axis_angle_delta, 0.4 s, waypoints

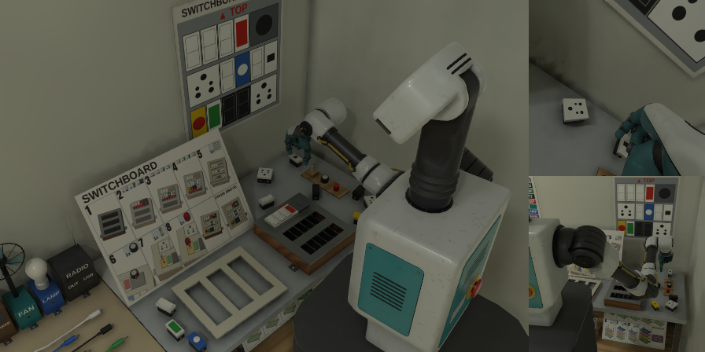R 562 -457 91, -1 0 -100, 98 -18 -1, 35, tips 15 12 125, 15 81 126, 6 43 74, -10 40 66, -21 39 60. Base. Camera -187 604 1051, 50 -60 -63, -77 -64 0

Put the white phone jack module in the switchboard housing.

position: 4.6 -5.5 -1.3; rotation: -0.28 -0.29 -0.92 1.4; gripper: 3.5; thumb: 0.0 0.0 0.0; index: 0.0 0.0 0.0; middle: 0.0 0.0 -0.1; ring: 0.0 0.0 0.0; little: 0.1 0.0 -0.1
base: 0.0 0.0 -0.1
